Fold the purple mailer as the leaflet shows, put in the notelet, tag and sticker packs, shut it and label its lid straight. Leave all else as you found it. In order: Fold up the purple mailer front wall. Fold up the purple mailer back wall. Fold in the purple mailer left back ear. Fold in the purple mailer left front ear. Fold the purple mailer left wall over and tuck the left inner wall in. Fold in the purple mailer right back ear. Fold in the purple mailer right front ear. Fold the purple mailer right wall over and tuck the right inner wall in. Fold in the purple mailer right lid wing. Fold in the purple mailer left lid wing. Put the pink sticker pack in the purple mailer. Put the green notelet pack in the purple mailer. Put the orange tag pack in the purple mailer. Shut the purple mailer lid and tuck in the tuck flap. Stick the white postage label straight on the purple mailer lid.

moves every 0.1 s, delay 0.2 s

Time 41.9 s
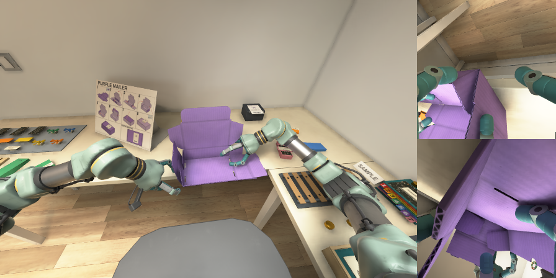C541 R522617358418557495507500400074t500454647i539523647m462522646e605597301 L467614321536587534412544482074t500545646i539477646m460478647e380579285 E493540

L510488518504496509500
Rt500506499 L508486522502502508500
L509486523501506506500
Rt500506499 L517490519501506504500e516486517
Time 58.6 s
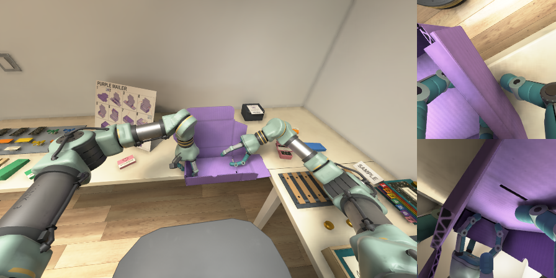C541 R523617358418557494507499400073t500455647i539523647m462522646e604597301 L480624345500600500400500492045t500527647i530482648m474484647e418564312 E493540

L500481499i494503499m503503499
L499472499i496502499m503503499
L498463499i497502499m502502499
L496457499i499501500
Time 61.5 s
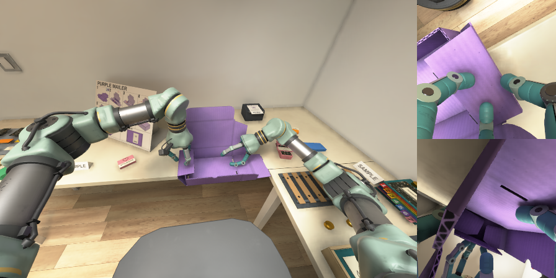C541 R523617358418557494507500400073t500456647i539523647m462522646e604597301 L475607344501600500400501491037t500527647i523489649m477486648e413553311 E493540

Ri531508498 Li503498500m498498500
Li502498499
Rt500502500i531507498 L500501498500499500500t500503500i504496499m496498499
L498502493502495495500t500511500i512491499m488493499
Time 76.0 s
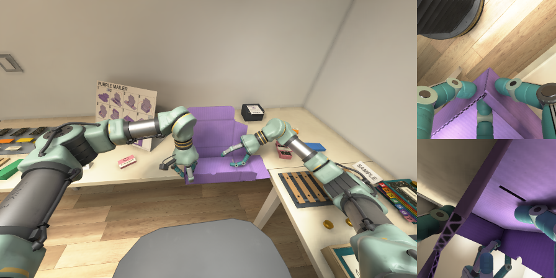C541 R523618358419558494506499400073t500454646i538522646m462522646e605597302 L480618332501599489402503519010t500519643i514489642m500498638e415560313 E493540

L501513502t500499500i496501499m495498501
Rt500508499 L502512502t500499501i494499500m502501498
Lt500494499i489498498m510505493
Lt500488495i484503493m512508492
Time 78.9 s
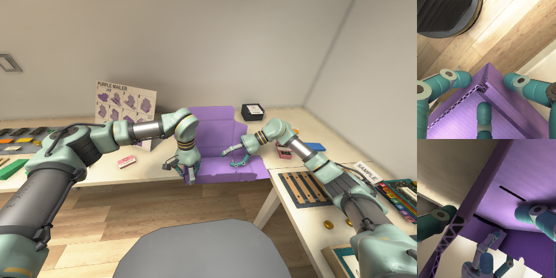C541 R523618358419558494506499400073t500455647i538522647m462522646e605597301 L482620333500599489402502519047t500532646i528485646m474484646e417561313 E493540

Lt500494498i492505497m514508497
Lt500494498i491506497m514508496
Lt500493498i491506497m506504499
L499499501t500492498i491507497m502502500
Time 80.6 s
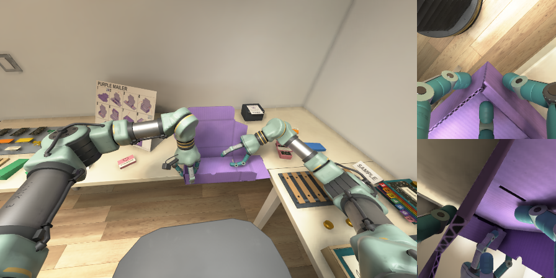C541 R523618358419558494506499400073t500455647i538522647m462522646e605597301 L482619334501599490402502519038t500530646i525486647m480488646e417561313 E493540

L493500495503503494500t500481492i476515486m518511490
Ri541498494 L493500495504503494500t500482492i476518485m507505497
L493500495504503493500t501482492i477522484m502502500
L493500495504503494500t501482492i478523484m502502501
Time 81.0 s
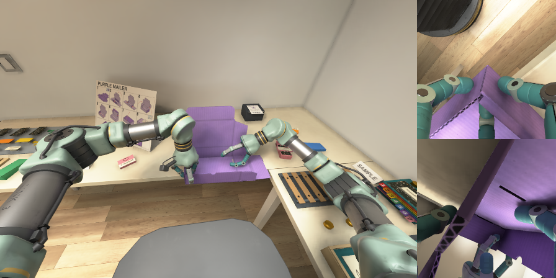C541 R523618358419558494506499400073t500455647i538522647m462522646e605597301 L481620332505600491403506521016t500522644i518486644m496498638e412563311 E493540

L493501496504503494500t501483492i480522484m505503499
L494501497504503495500t501484492i481520484m508505496
L494501497t501484491i481520483m509506493
L494501497501501497500t501484491i480520482m510507492
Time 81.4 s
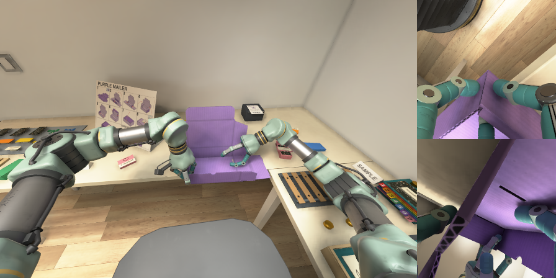C541 R523618358419558494506499400073t500455647i538522646m462522646e605597301 L479620331511599495404512525009t500516642i513491643m495496642e407565308 E493540

L495501497500500498500t501484491m511508492
Lt501484491i480521481m512509491
Lt501484490i479521480m513510490
Lt501483489i479521479
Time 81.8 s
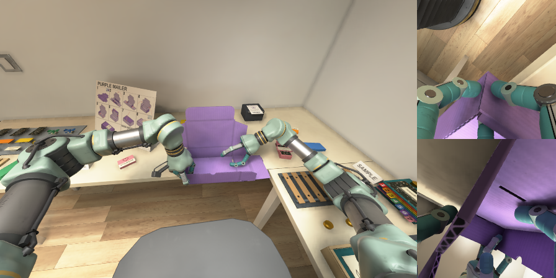C541 R522618358419558494506499400073t500455647i538522646m462522646e604597301 L478620330514599497405514527008t500514642i511492642m494495642e404566307 E493540

Lt501482489i478521478m514511489
Lt501482488i478522477m515511488
Lt501481488i477522476m516512487
Lt501480487i476523475
R498511500 Lt501480487m517513486
R502506502i542497494 Lt501479486i475523473
R507500504503500500500 Lt501479486m518514485
R515492505t500506498 Lt501479486i474524473
R527483507503501499500 Lt501479485m517514485
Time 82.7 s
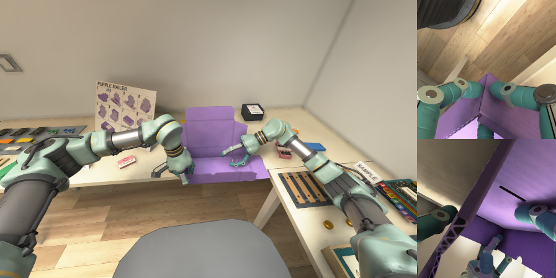C541 R523617358419558494506498400073t500455647i539522647m462522646e604596301 L478620330514599497405515527006t500513641i511493642m494495642e404566307 E493540

R541475506t500504499i536499493 Lt501479485i475524472
R552468505i526503494 Lt501479486i476522473
R558462504t500500501i514504497 Lt501479486
R555460501500501498500t500496501i493503502 Lt501479486i476522474
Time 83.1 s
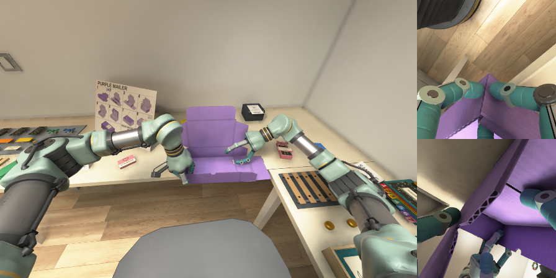C541 R531612359419558496505500400085t500460645i566516645m462522646e610591299 L478620330514599497405514527005t500513641i510494641m494495642e404566306 E493540

R542466494497504493500t500495501i471503505 Lt501478486m516514486
R526474485494507488500i468502504 L499500498t502479486
R509484478491510484500i475501501 Lt502484490i482520481m509510493
R498491475490511482500i487500500 Lt502485492i484518484m506509495
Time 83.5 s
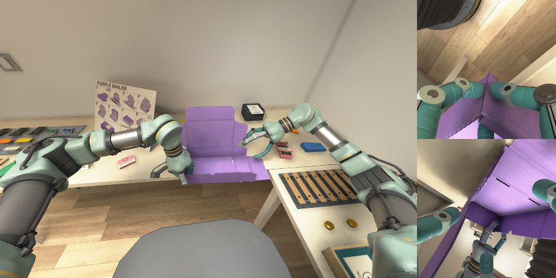C541 R547601359421561497503499400084t500456646i558522646m462522646e618582296 L478620329514599497405514526005t500513641i510495641m494495641e404566306 E493540

R490496474489512481500i494500500 Lt502482489i481520480m510511492
R484498475489513480500 Lt502479487i477520477m514513488
R478500477489514480500 Lt502477484i475520474m516514485
R471501480490515481500 Lt502477484
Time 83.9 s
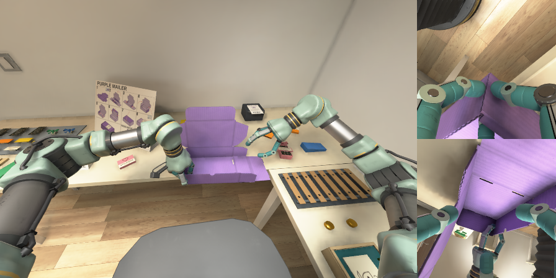C541 R547599352433575498490489401073t500455647i540522647m462522646e620577296 L478620329514599497405514526006t500514641i510496641m493496642e404566306 E493540

R463502484491516482500 Lt502477485
R456503488491517482500 Lt502477485m515515486
R451504490492518482500 Lt502477485
R446505492492518482500e447496541 Lt502477485
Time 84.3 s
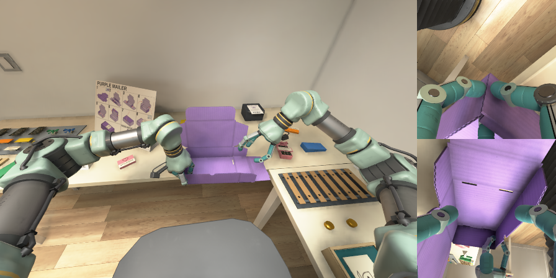C541 R539600346450586498472482406073t500455647i539522647m462522646e614574303 L478620329514599497405514526005t500514641i510497641m494496641e404566306 E493540

R439507494493516484500 Lt502477485
R432509496495514485500 Lt502477485i475519475
R427512499497510488500 Lt502477485
R426513501498507491500 Lt502477485m514516487
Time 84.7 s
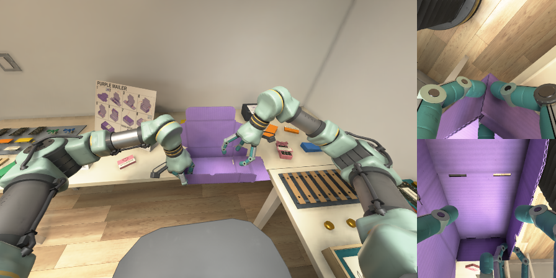C541 R523602345466594498452481415073t500455647i539522647m462522646e597573316 L478620329514599497405514526005t500514641i510497641m494496641e404566306 E493540

R431513502499504494500 Lt502477485
R439511502500502496500 Lt502477485
R451509502 Lt502477484m514516486
R464507502 Lt502477484
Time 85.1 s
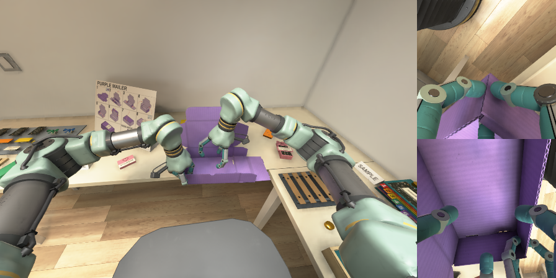C541 R501607345476597498443484419073t500455647i539522647m462522646e576572324 L478620329514599497405514527005t500514641i510497641m494496642e405566306 E493540

R478504501 Lt502477484
Lt502477485
Lt502477485
Lt502477484m513517486
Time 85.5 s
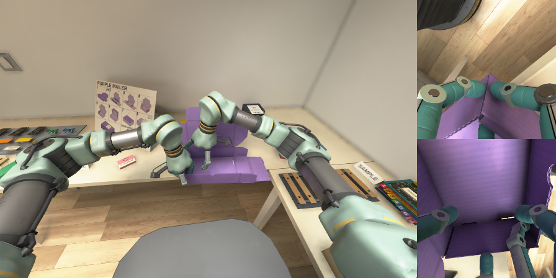C541 R490609346477597498443485419073t500455647i539522647m462522646e567572326 L478620329514599497405514527005t500514641i510497641m494496642e405566306 E493540

Lt502477484
Lt502477484i475518475
Lt502477484
Lt502477484
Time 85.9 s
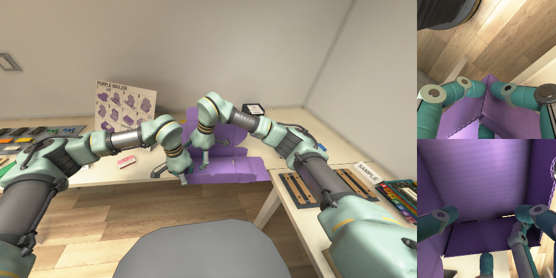C541 R490609346477597498443485419073t500455647i539522647m462522646e567573326 L478620329514599497405514527005t500514641i510497641m493496642e405566306 E493540

Lt502477484
R501498500 Lt502477484m513518486
Lt503477484
Lt503477484m512518486
Lt503477484
R500499499 Lt503476484
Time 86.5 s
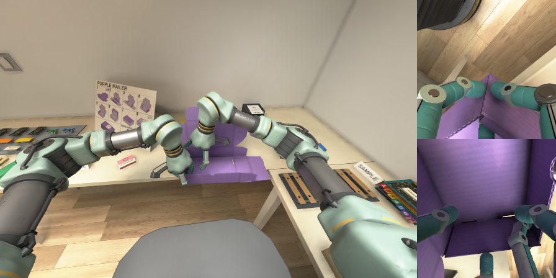C541 R490609346477597498443485419073t500455647i539522647m462522646e567572326 L478620329514599497405514527005t500514641i510496641m493496642e405566306 E493540

Lt503476484
Lt503476484
R498500499500501500500 Lt503476484
R495501500500502500500 Lt503476484
R494505500 Lt503476484
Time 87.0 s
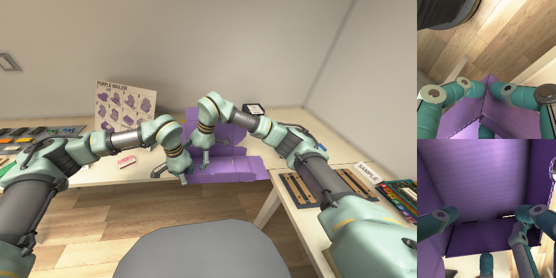C541 R490609347477597498443485420073t500455647i539522647m462522646e567572326 L478620329514599497405514527005t500514641i510496641m493496642e405566306 E493540

R495509500 Lt503476483m512519486
R498512500 Lt503476483
R500515499 Lt503476484i476518476
R500516499 Lt503477484
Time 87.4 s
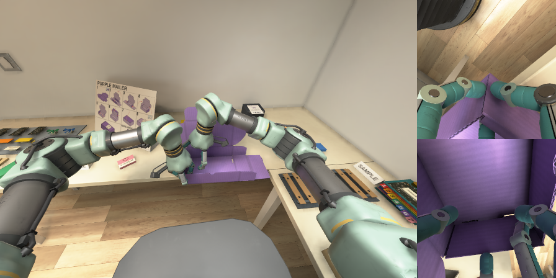C541 R488611347476597499442485420073t500455647i539522647m462523646e566574326 L478620329514599497405514527005t500514641i509497641m493497642e405566306 E493540

Rm499499502 Lt503477484
R500514498 Lt503477484
Rm501497503 Lt503476484i477517477
Rm501496504 Lt503475483
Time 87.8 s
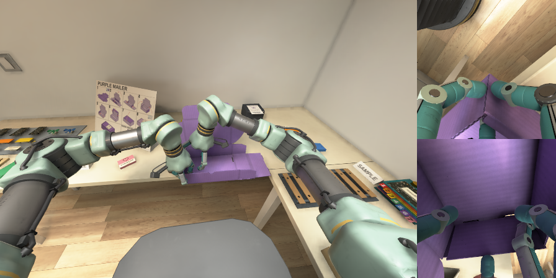C541 R488612348473596500442484420075t500455647i539522647m460525644e567576326 L478620330514599497405514527005t500515641i509497640m493497641e404566307 E493540

Lt503476483
Rm502495504 Lt503476484m512519486
R501513498m504493504 Lt503476484
R503514499 Lt503476484i477517478
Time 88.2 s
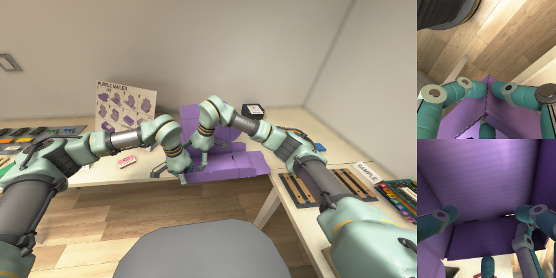C541 R488612348472596500442483420077t500455647i539522647m458526646e567576326 L478620330514599497405514527005t500515641i509498640m493497641e404566307 E493540

R504516499498499494500m506491503 Lt503476484
R505517499m507490502 Lt503475483
Rm509488502 Lt503475483
Rm510487501 Lt503475483i478516479m511519486
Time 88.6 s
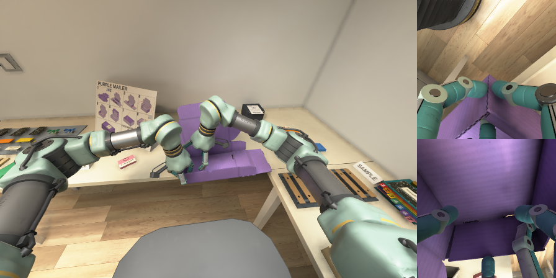C541 R489612348472596499443483419078t500455647i539522647m456528647e568576326 L478620330514599497405514527006t500515642i509498640m492498641e404566307 E493540

Rm512485501 Lt503475483
Rm513484500 Lt503475483
R501516498499501493500m514483500 Lt503475483
Rm514482500 Lt503474483
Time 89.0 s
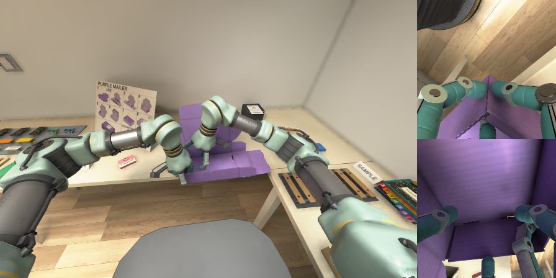C541 R489612348471596499444482419078t500455647i539522647m456528647e569577326 L478620330514599497405514527006t500515641i509498640m492498641e404566307 E493540

Rm515482500 Lt503474483
Rm515482500 Lt503480488i479516480
Rm515482499 Lt502485492i485514487m505517491
R501517499 Lt502488494i490512491m502515494
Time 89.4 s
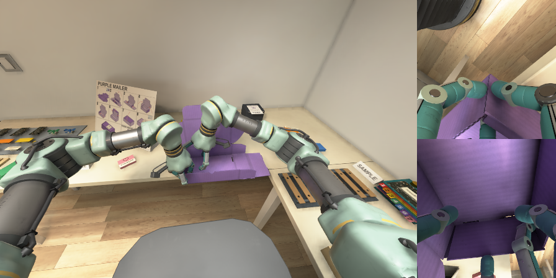C541 R489612348471596500444483419075t500455647i539522647m459525646e569577326 L478620330514599497405514527005t500515641i509497640m492497642e404566307 E493540

Rm514483499 Lt502491496i493510493m501512495
Lt502492497i495508495m501511496
Lt501491496i497506497m502510496
Rm514483500 Lt501490495i498504498m502509496
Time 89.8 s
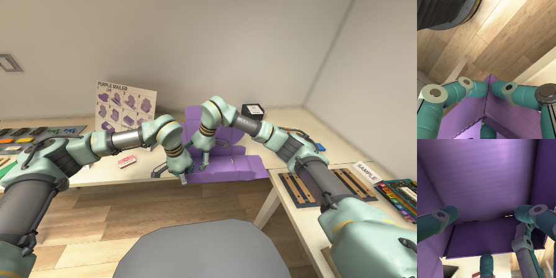C541 R489612348471596500444483419074t500455647i539522647m460523646e568577326 L478620330514599497405514527007t500515642i509499640m490497642e405566307 E493540

Lt501490495i498503498
Lt501491496i498502499
Rm514483499 Lt501492497i498502499m502509497
Lt501493497
Rm515483499 Lt501493497i499502499m503505497
Lt501497498i499501499m501504498
Lt500501500i501500500m500501500
Lt500502500i501499500m498500500
Lt500502500i502499500m498500500
hold
Li501500500
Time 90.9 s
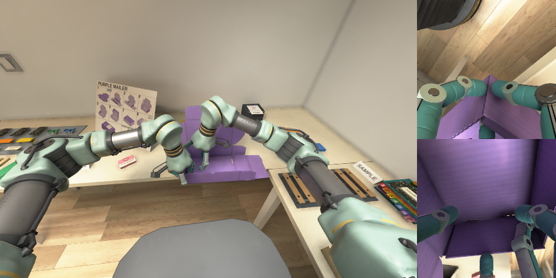C541 R489611348471596500444483419074t500455647i539522647m460523646e568577326 L478620330514599497405514526010t500516642i511498641m489495643e405566307 E493540

Lt500499500m499501500
Lt500498500m499502500
Rm517484499
hold
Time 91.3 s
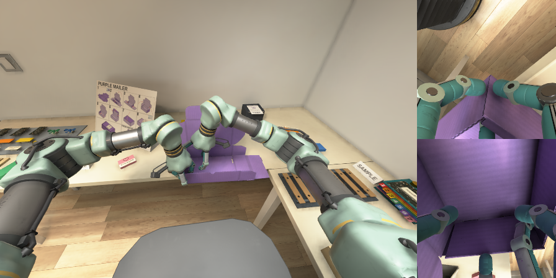C541 R489611348471596501444484419074t500455647i539522647m459521646e569577326 L478621330514599497405514526012t500516642i512497641m488494643e405566307 E493540

hold
Rm518485499 Lm500502499
Rm518486499
L501500500t500498499
Rm519486499
Rm519487499 Lm500503499
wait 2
Lt500504500i506496501m494498500
Rm519487498 Lt500513503i512491504m485492503
Rm520487498 Lt500518504i513489504m482489503
Rm522488498 Lt500512503i510491504m488491503
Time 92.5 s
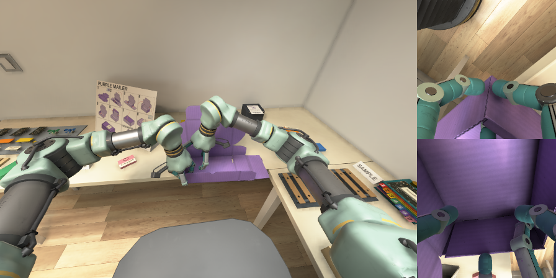C541 R489612349471596501444484419075t500455647i539522647m458522647e569577326 L478621330514599497405515526022t500520643i517494642m482493643e405566307 E493540

Rm522488497 Lt500505502m496495502
Rm522488497 Lt500501501i503497501m500498501
Li502498501
Rm522489497
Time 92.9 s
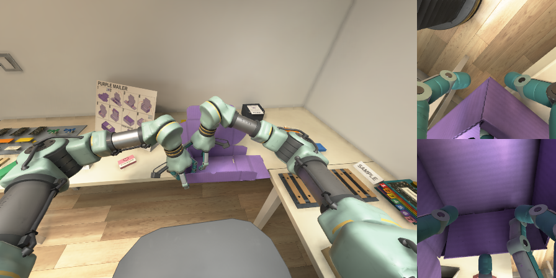C541 R489612348472596501443484419074t500455647i539522647m459522647e568576326 L478621330514599497405515526048t500532646i526485646m471483646e405566307 E493540

Rm523489497 L501499500
L501496500
Rm523489496 L501492500
L500488500
L500484500m501501500
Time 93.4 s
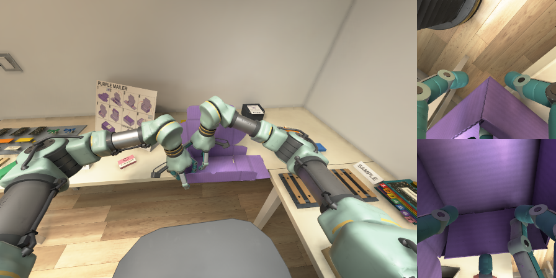C541 R489612349472596501443484419074t500455647i539522647m459522647e568576326 L479620330514599497405515526049t500532647i528484647m471483647e405566307 E493540

Rm524489496 L500477500m501502500
L498471499
L491468498
Rm524490496 L484470497
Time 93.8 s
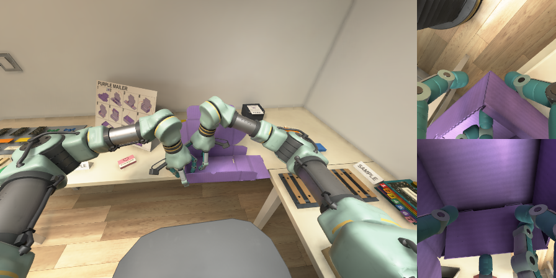C541 R489612349472596501443484419074t500455647i539522647m460522646e568576326 L478614330514599497405515526048t500532647i528484647m472484647e405562307 E493540

L480476497
Rm525490496 L481482497
L487489498
Lm500499500
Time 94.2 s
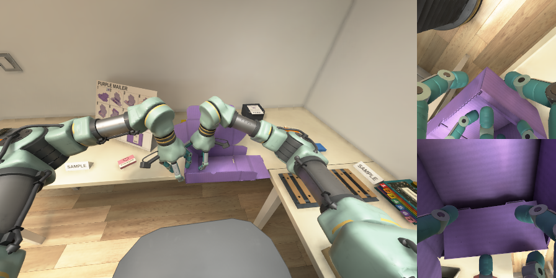C541 R489612349472596501443484419074t500455647i539522647m460522646e568576326 L473606329514599497405515526048t500532647i528484647m472484647e400556305 E493540

hold
Rm525490497
hold
Rm526490497
hold
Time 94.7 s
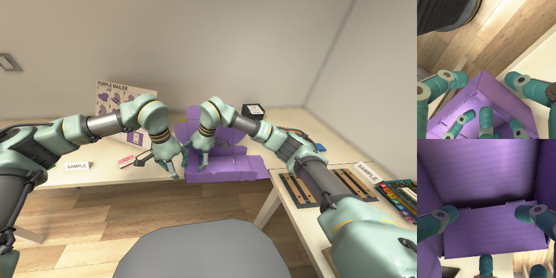C541 R489612349472596501443484420074t500455647i539522647m460523646e568576326 L471605329514599497405515526048t500532647i528484647m472484647e399556304 E493540

hold
L502499499
hold
hold
Rm527489497
hold
Rm527489496
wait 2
Rm527490496 L496499500
L488499501
L480500506500497498500
Rm528489496 L476500512500493496500
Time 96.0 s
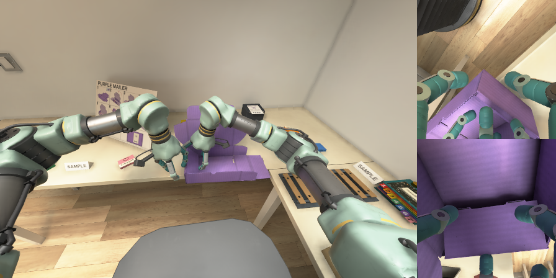C541 R489612349472596501443484420074t500455647i539522647m460523646e568576326 L470604329514599497405515526048t500532647i528484647m472483647e398555303 E493540

L479501518499489493500
L484501522498486491500
L490501525498484490500
L494501526498483489500
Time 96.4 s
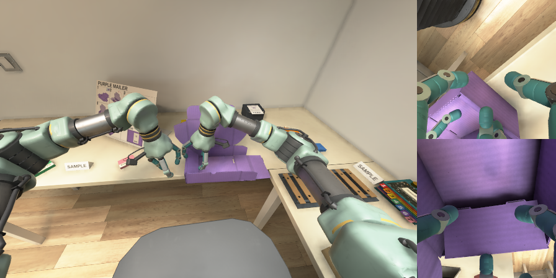C541 R489612349472596501443484420074t500455647i539522647m461523646e569576326 L464605333521598498404521517048t500532647i528484647m472483647e392558300 E493540

L499502530499484490500
L505502534499486491500
Rm528490495 L514503532500490494500
L524503525
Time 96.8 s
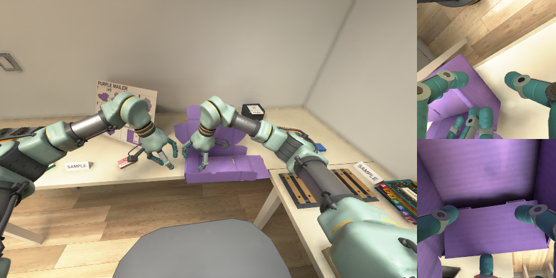C541 R489612349472596501443484420074t500455647i539522647m461523647e569576326 L463605342531595500405531501048t500532647i528484647m472483647e391563299 E493540

L528504516
L529506509
L522508504
L515510501500500500500
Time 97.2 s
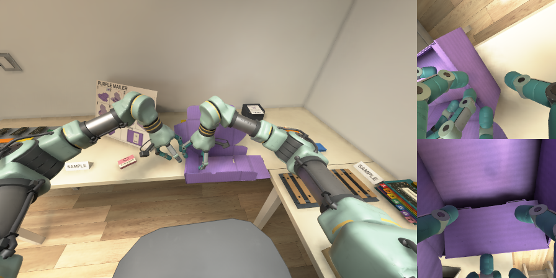C541 R489612349472596501443484420074t500455647i539522647m461523646e568576325 L470607349534594502406534496048t500532647i528484647m472483647e398564303 E493540

R504512496497500495500 L508511500
R503509496498499496500m527489495 L504512500
R502505497499499497500 L502509500
R502501498500498498500 Lm499500500
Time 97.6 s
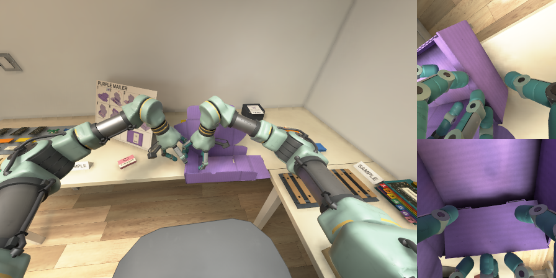C541 R489612349472596501443484420073t500455647i539522647m461522647e568576325 L473610349535594502406535496048t500532647i528484646m472484646e400566304 E493540

R503497499
R505494499m523492495
R505494498m517495496 L501506499m499501501
R503495498m505499499
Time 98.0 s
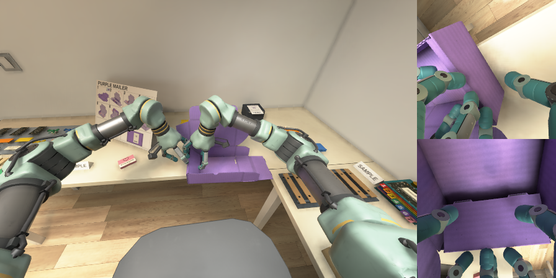C541 R489611348472596501444484419061t500455647i539522647m479516644e568575325 L473612349535594501406535496049t500532647i528483647m472483646e400567303 E493540

Rm498502501
Ri500501500m493504502
R500498498500500500500m485505503
R500499499m482506503
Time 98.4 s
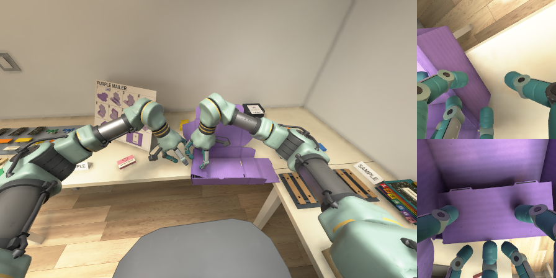C541 R489610348474596500444485419060t500455647i539522647m481516644e568574325 L473612349534594501406534496049t500532647i528484647m471484647e400568303 E493540

Rm485505502
Rm490503501
Rm495502500
L500498498
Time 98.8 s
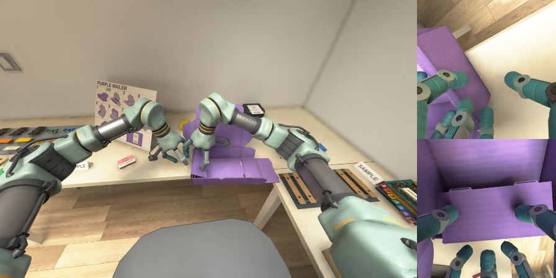C541 R489610348474596500444485419072t500455647i539522647m463522647e568574325 L473612349534594501406534496049t500532647i528484647m471484647e400568303 E493540

hold
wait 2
R506494499499503501500t500506500i495498500m505497500 L500497498500501493500
R512489499498506502500t500512500i489494500m510494500 L499495497500502486500
R516489498496512503500t500512500m511494500 L499494495501503479500
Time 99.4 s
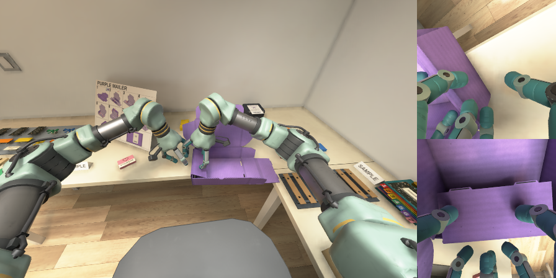C541 R489610348474596500444485419073t500455647i539522647m461523647e568574325 L473612348534594501406534496049t500532647i528484647m471484647e399568303 E493540

R518492498494517504500t500512500i489494500m511494500 L500493495501503476500
R518496497492521505500t500512500i489494500m511494500e516516493 L502494495501502474500
R518498497492522505500t500512500i489494500m511493500e516521491 L504495497501502474500
R516500498491523506500t500512500i489493500m511493500e515521491 L507497498501501474500
